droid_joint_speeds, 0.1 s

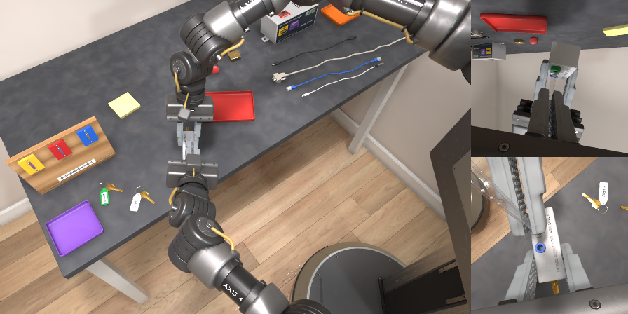R joints 100 29 -128 71 -41 28 -142, 659 -259 150, 10 33 -94, 96 20 17, 30. L joints 60 -7 -58 46 -40 10 24, 639 -218 185, 16 -94 -30, 98 11 19, 4. Torso joints 783. Camera 502 226 888, 4 -52 -86, -100 -7 0

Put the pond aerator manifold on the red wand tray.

[-0.01, 0.19, 0.13, 0.26, 0.06, -0.30, 0.26, 1.00, -0.41, 0.09, 0.22, 0.62, 0.40, -0.69, 0.21, 1.00, -0.001]
